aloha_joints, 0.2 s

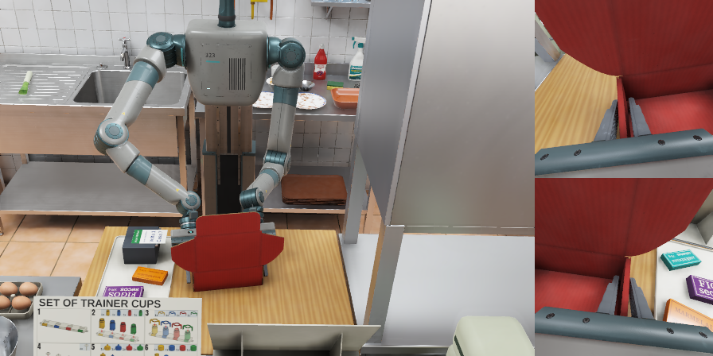R joints 66 22 -115 86 3 -53 106, 734 -81 33, 77 12 -63, 16 -99 0, 22. L joints 10 -4 -17 91 -25 -57 31, 696 137 29, 76 13 -64, 17 -99 0, 22. Torso joints 927. Base. Camera 2089 96 1264, -85 3 -53, 2 100 3
[0.177, -0.063, -0.293, 1.591, -0.433, -0.996, 0.550, 0.18, 1.157, 0.377, -2.016, 1.494, 0.045, -0.928, 1.858, 0.17, 0.927, 0.000, 0.000, 0.000]

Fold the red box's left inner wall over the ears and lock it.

[0.158, -0.060, -0.308, 1.759, -0.421, -1.107, 0.503, 0.18, 1.311, 0.408, -2.040, 1.638, 0.332, -0.955, 1.740, 0.17, 0.927, 0.001, 0.000, 0.000]
